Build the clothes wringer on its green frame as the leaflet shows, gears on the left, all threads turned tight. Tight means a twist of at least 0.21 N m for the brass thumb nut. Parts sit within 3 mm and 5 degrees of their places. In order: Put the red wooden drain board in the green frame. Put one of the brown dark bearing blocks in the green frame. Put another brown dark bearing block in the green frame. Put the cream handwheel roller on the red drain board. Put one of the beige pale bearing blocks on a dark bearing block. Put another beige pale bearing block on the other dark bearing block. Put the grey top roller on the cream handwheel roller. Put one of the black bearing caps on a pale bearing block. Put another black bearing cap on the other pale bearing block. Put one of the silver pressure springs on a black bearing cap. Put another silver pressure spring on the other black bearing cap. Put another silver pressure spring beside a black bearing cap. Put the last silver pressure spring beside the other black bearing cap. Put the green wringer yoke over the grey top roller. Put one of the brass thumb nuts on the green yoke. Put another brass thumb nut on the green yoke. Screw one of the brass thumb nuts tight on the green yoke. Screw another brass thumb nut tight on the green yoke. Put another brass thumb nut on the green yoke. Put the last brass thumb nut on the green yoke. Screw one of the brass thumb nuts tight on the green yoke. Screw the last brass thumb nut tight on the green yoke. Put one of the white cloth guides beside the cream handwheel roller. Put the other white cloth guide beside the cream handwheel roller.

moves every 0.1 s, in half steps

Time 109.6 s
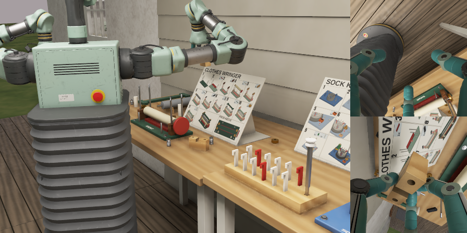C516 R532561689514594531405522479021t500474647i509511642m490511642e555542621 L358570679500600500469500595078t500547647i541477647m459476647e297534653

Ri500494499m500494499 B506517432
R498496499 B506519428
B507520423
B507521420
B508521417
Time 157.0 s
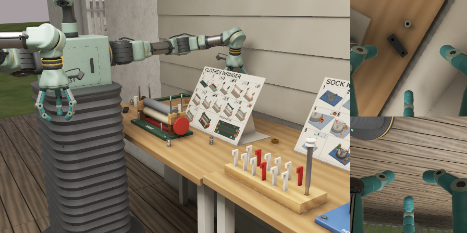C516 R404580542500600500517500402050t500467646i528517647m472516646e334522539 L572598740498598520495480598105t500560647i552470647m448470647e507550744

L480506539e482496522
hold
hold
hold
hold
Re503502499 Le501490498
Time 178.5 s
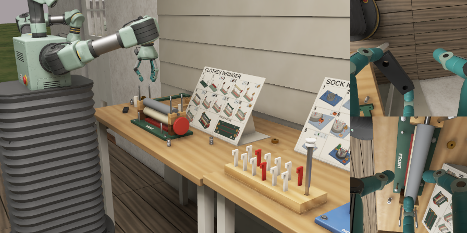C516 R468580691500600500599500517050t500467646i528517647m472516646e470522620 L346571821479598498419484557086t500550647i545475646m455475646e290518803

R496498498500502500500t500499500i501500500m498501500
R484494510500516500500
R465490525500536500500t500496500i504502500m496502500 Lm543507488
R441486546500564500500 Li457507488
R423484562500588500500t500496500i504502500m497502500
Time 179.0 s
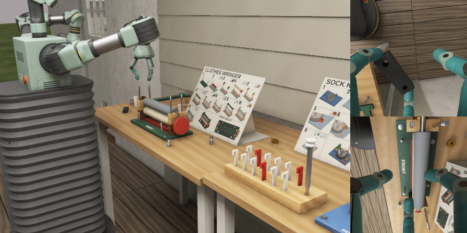C516 R462579696500600500600500494057t500463646i532518647m468518646e470522624 L346571820479598498419484557086t500550647i545475646m455475646e290518803

R414488575500606500500t500496500i503502500m497502500
R415494582500614500500t500496500i504502500m496502500
R422504586500618500500t500496500i504502500m496502500
R433516587500618500500t500496500i504502500m496502500 Lm544507488
R446530589501620498500t500496500i504502500m496502500
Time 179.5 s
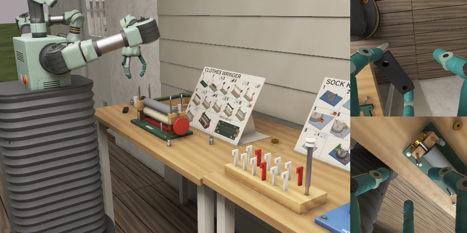C516 R447579712500600499570499429068t500458646i536521647m464521646e470524646 L346571821479598498419484557086t500550647i545475646m455475646e290518803

R458544595501620498500t500496500i504502500m496502500
R470562603503620499500t500495500i505503500m495503500e484572611
R478578610502618501500m497502500
R486594614502618501500t500494500i505503500m495503500
R490604616501618498500t500496500i503502500m497502500
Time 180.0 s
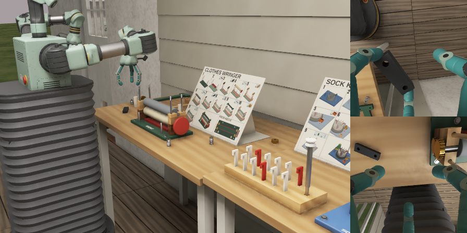C516 R440595737499600499483499401083t500450646i543525647m457525646e466538669 L346571821479598498419484557086t500550647i545475646m455475646e290518803

R490610612501618498500t500494500i506503500m494503500
R489612605501618498500t500497500i503502500m497502500
R487608592503618499500t500494500i506503500m494503500e443606581 Li456507488m544506488
R483602581502618496500t500497500i503502500m497502500
R481594571502614496500t500494500i505503500m495503500
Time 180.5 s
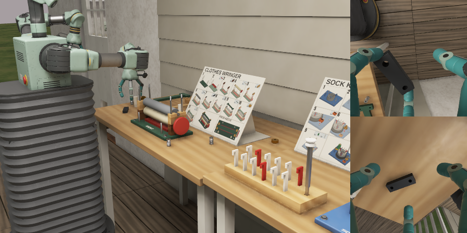C516 R438618758499600499415499448096t500444646i549528647m451528647e456558688 L346571821479598498419484557086t500550647i545475646m456474646e290518803

R480584562501608498500t500497500i503502500m497502500
R483566547503588499500t500496500i503502500m496502500
R486548531503566499500
R492526516503540499500
Ri501501500
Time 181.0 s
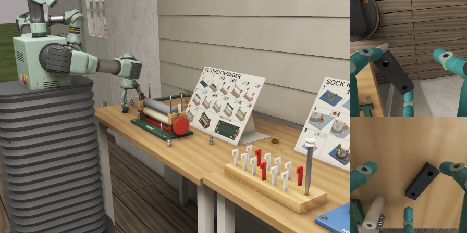C516 R435630766500600500400500499105t500439646i552530647m447530647e446570696 L346571821479598498419484557086t500550647i545475646m456474646e290518803

hold
hold
hold
R500510496 Li456506488
R498522495
R498530495
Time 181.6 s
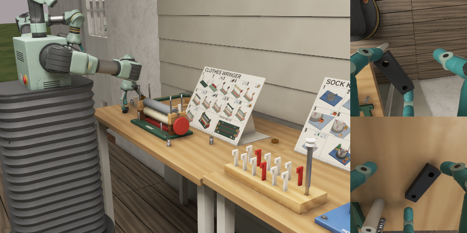C516 R435632766499600500400499500106t500439646i552530647m447530647e445572696 L346571821479598498419484557086t500550647i545474646m456474646e290518803

R499526497
R499520497
R499516497
R497510496
hold
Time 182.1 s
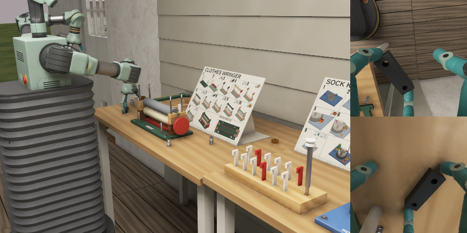C516 R435637766499600500400499500106t500439646i552530647m447530647e444575696 L346571821479598498419484557086t500550647i545474646m456474646e290518803

hold
Rt500505500i497498500m504498500
Rt500511500i491495500m509495500
Ri488493500m512493500
Rt500521498i472484496m527484496
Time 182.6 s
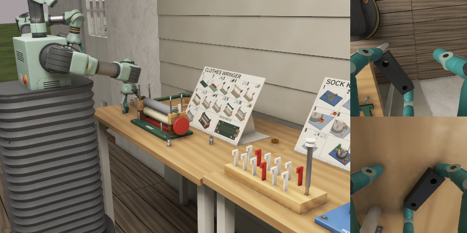C516 R434637766499600500400499500090t500448646i547527647m454526647e444575696 L346571821479598498419484557086t500550647i545474646m456474646e290518803

Rt500532493i458476487m541477487
Rt500531491i455476483m544478483
Rt500485502i500504500m500506500
Ri500512501m499513501
Ri500515501m499516501
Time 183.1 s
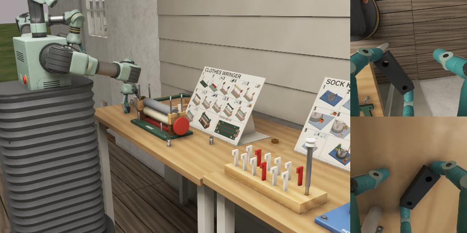C516 R435637766499600500400499500083t500454646i547521646m453521646e444575696 L346571821479598498419484557086t500550647i545474646m456474646e290518803

Ri498510500m501509500
Rt500498500i496508500m504508500
Rm505506500
Ri495503500m506503500
Ri495500500m506500500
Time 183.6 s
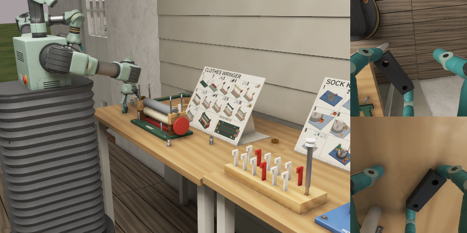C516 R434637766500600500400500500091t500450646i546530647m454531646e444575696 L346571821479598498419484557086t500550647i545474646m456474646e290518803

Ri494499500m507498500
Ri494498500m507497500
Ri493497500m508496500
R500486496i492496500m508495500 L491490495501502498500
R503466495i492495500m508495500 L476476494501508498500
R508438488501502498500i491495499m509495499 L454462492504514497500
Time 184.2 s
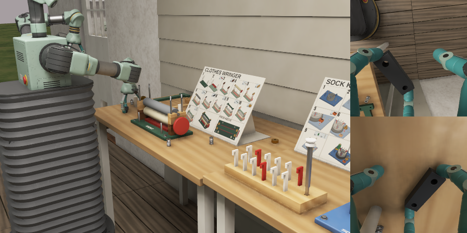C516 R435636766499600500400499500089t500450646i546528647m454529647e445574696 L346571821480598498419484557086t500550647i545474646m456474646e289518803

R514416480501506498500m509495499 L430454491505518496500
R522404471498512499500i490496499 L413454489506520496500e426480447
R528396458500516500500m510496499 L402480490505516496500e417478433
R534390452499518502500i489497500m510497500 L395514489504514497500e416484428
R542384440500518500500m511498500 L398554488503510499500
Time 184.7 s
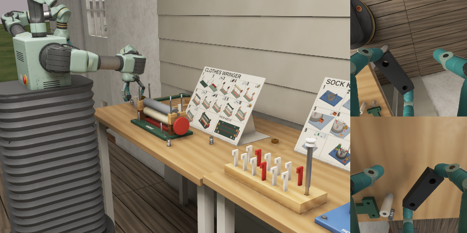C516 R438619761500600500400500506087t500450646i546525646m454524646e453562691 L330564820483598504427485566086t500550647i545474646m455474646e273515791

R548376428499520502500 L415596486
R555374414498524499500i488498499m512498499 L437630483502506501500
R562378397499526502500 L466652478502506501500m544506488
R567390386499528502500m513499499 L492658471
R570406372499528502500i487498499 L521656464501506498500
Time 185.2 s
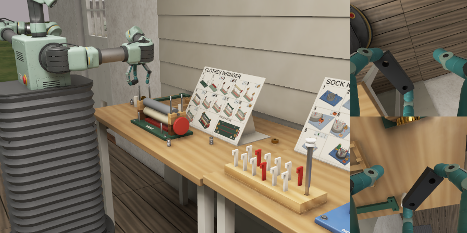C516 R451592743500600501403500524086t500450646i545525647m454524647e465547674 L316591817484598506430484570086t500550647i545474646m456474646e261524785

R575422363498530499500m514499499 L548644455503508499500
R575440354498532499500 L582618445504510497500
R576454350497534501500i486498499e534484358 L610586435504510497500
R578466347499536502500m515499499 L634548427504508497500
R581476346499538502500i485499499 L643520423501508498500
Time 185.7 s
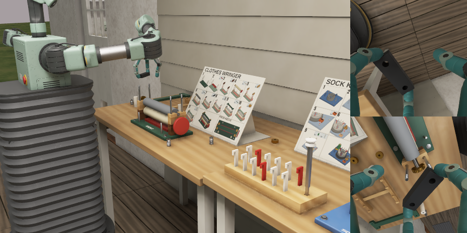C516 R466579713500600500411500546086t500450646i545525647m455525647e473540646 L333615806485598509435483574086t500550647i545474646m456474646e273539799

R581486346500540500500m516499499 L647498418501506498500
R581496346498542499500 L646484417501506498500e675614576
R582506349498542499500i484498498 L644474412e698594561
R584516350497542501500 L640468410503504499500i455506487e709552548
R587522351499540502500i483498498m517498498 L638464406m545505487e715514531
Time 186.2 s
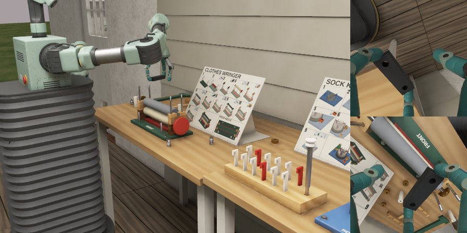C516 R484579682500600500429500570087t500450646i545525647m455526647e473541615 L363613789486599510437484576086t500550647i544474646m455474646e309561815

R586528353500536500500 L636462405503504499500e713480514
R582528362500532500500m518498498 L634460405500504500500e708462494
R572524377499526497500i482498498m518497498 L632460404501506498500e700460474
R555520405498520499500 L632460404e691466456
R536514433498514499500m519497498 L632460404501506498500
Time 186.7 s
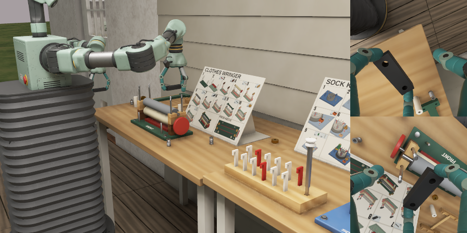C516 R500585654500600500446500584087t500450646i545525647m455526647e466544595 L392605769487598512440482578086t500550647i545474646m456474646e353555813

R518506464i481498498 L630460405
Rm520497498 L630458405501506498500m544506488e655456420
L630458405e640452410
Rm520497497 L630458405501506498500
Ri480498497m521496497 L628458404501504498500
